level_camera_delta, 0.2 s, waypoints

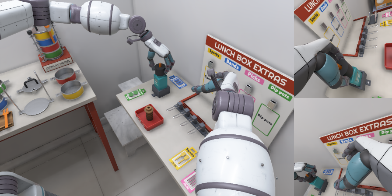R 187 491 563, -42 57 71, 86 0 51, 84, tips 21 6 153, 30 110 155, 6 110 155. L 23 624 856, 0 100 0, -93 0 36, 49, tips 21 -23 153, 30 -93 155, 5 -92 154. Base. Camera 1576, -5 70 71, 100 7 0

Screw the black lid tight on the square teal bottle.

R500500500500500500501t500500500i500500500m500500500 L501499499500536500485t502475495i499516497m501508498 B500500500
